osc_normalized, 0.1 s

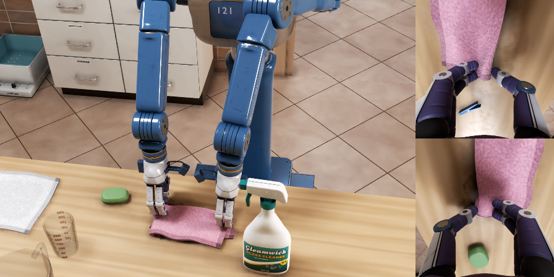R 632 -128 24, 15 6 -99, 99 0 15, 25, tips 0 -21 146, 12 21 147, -12 21 147. L 645 39 21, 12 -6 -99, -99 0 -12, 22, tips 0 19 146, 12 -19 147, -12 -20 147. Camera 1586 227 1113, -73 -17 -66, -19 98 -5

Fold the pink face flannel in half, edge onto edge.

[0.001, 0.000, 0.006, 0.000, 0.000, 0.000, 0.86, 0.000, -0.024, 0.003, 0.000, 0.000, 0.000, 0.000, 0.000, 0.000, 0.000, 0.000, 0.000, 0.000, 0.000, 0.000, 0.83, 0.000, 0.000, 0.000, 0.000, 0.006, 0.001, 0.000, 0.000, 0.000]
